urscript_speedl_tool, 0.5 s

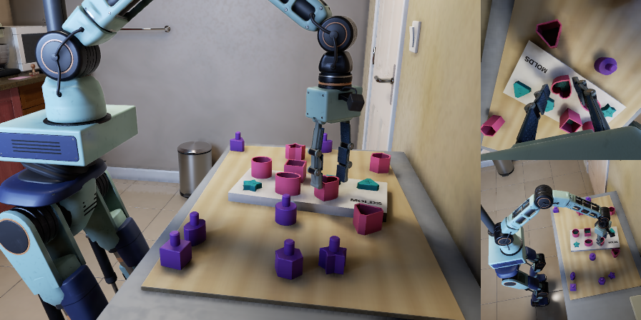R 184 312 806, 1 100 -1, -86 0 -51, 57. Base. Camera 1251, 0 33 95, 100 1 0

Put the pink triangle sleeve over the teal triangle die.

speedl(in_tool([0.092, 0.002, -0.054, 0.01, 0.00, 0.47]), a=5)
rq_move(138)
set_base([0.000, 0.000, 0.000])
